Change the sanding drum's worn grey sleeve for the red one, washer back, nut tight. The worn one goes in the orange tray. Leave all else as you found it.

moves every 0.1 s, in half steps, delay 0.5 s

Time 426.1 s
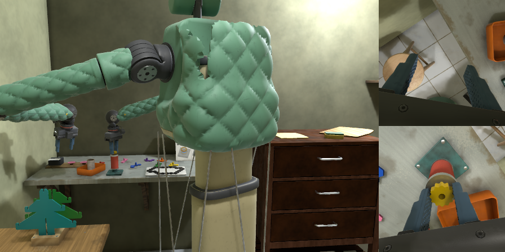C508 R386609688500600500459500409030e504516720 L331593640478596519564500577066e332520505

R504496501500614500500
R504496501500612500500
R504496501500610500500
R504496501500610500500
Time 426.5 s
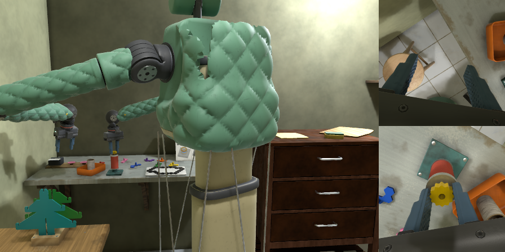C508 R386609688500600500423500436030e504518720 L331593640478596519564500577066e332520505

R504496501500616500500
R504496501500616500500
R504496501500616500500
R504496501500618500500
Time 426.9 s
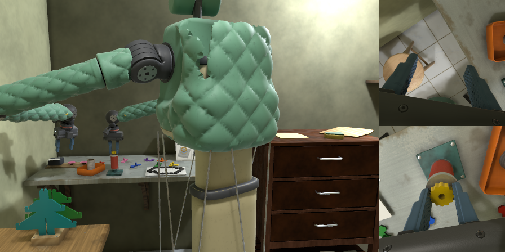C508 R386609688500600500403500522030e507524718 L331593640478596519564500577066e332520505

R504496501500618500500
R504496501500618500500
R504496501500616500500e496546475
R504496501500618500500
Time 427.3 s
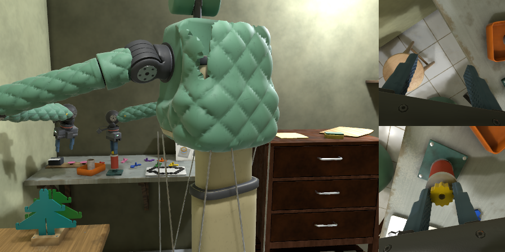C508 R386609688500600500443500582030e508529717 L331593640478596519564500577066e332520505

R504496501500618500500
R503496500500618500500
R503496500500616500500
R503496500500618500500
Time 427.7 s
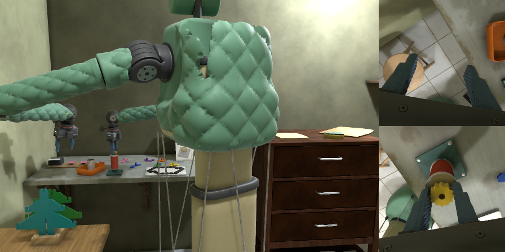C508 R386609688500600500525500597030e509536715 L331593640478596519564500577066e332520505

R503496500500618500500
R503496500500614500500
R503496500500580500500
R503496500500536500500
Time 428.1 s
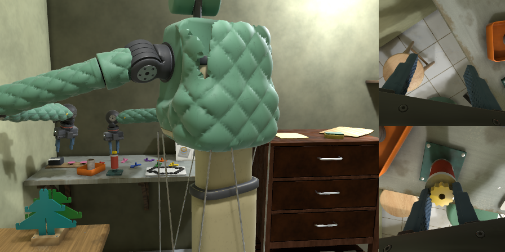C508 R386609688500600500589500545030e511545711 L332593640478596519564500577066e332520505

hold
hold
R503496500500500500500
hold
